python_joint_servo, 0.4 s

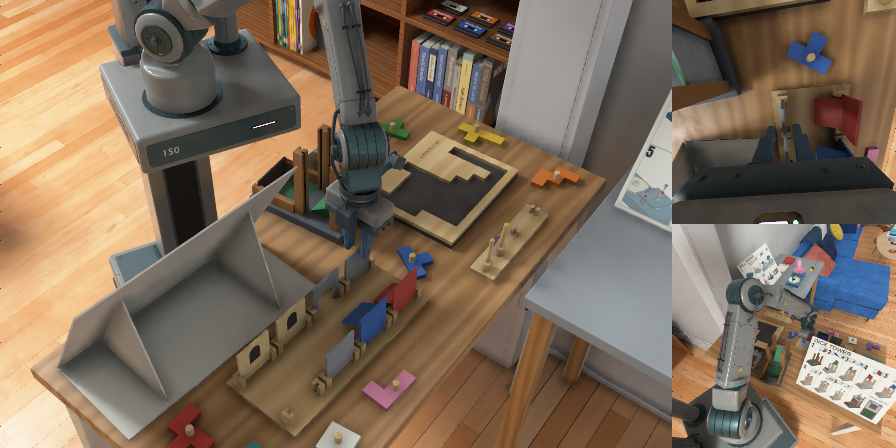R joints -43 46 -37 100 37 46 54, 566 145 93, 1 0 -100, 92 40 0, 24. Torso joints 543. Base. Camera 1383 -311 1079, -63 32 -71, 44 90 1
arm.servo_j([-0.746, 0.805, -0.651, 1.751, 0.642, 0.805, 0.942])
arm.gripper.move(0.024)
torso.move(0.543)
base.move(0.000, 0.000, 0.000)

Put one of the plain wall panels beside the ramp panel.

arm.servo_j([-0.744, 0.810, -0.647, 1.752, 0.646, 0.798, 0.939])
